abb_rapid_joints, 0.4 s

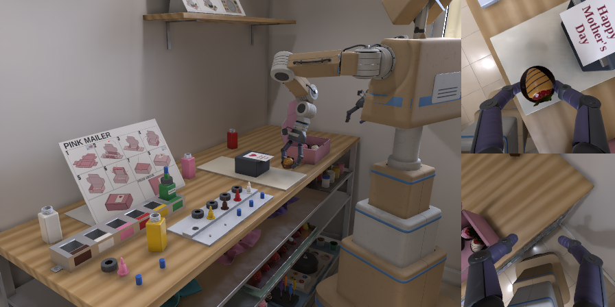R joints 101 15 -120 120 -71 -33 -55, 411 -175 155, 50 -3 -87, -30 -94 -14, 67, tips 0 -42 146, 0 41 147. L joints 90 36 -129 116 -75 -20 -7, 284 381 65, -1 36 -93, 100 1 0, 44, tips 0 30 146, 0 -30 147. Torso joints 574. Base. Camera -802 1346 578, 81 -50 -31, -53 -85 -1
T_ROB_R: MoveAbsJ [100.6,14.9,-119.5,120.4,-71.1,-33.4,-55.1], vmax, fine, tool0;
T_ROB_R: g_MoveTo 66.6;
T_ROB_R: Set_thumb [0.0,-41.9,145.9];
T_ROB_R: Set_index [0.0,41.3,146.6];
T_ROB_L: MoveAbsJ [90.4,35.6,-129.3,116.3,-75.4,-20.4,-7.2], vmax, fine, tool0;
T_ROB_L: g_MoveTo 43.6;
T_ROB_L: Set_thumb [0.0,30.0,145.8];
T_ROB_L: Set_index [0.0,-30.1,146.6];
Set_torso [574.4];
Set_base [0.0,0.0,0.0];

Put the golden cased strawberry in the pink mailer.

T_ROB_R: MoveAbsJ [100.8,14.8,-119.6,120.4,-71.1,-33.3,-55.1], vmax, fine, tool0;
T_ROB_R: g_MoveTo 66.7;
T_ROB_R: Set_thumb [0.0,-42.8,145.4];
T_ROB_R: Set_index [0.0,41.8,146.5];
T_ROB_L: MoveAbsJ [107.5,28.9,-130.1,123.4,-75.3,-5.5,-5.1], vmax, fine, tool0;
T_ROB_L: g_MoveTo 28.5;
T_ROB_L: Set_thumb [0.0,25.8,145.0];
T_ROB_L: Set_index [0.0,-24.4,144.7];
Set_base [0.2,0.1,0.0];
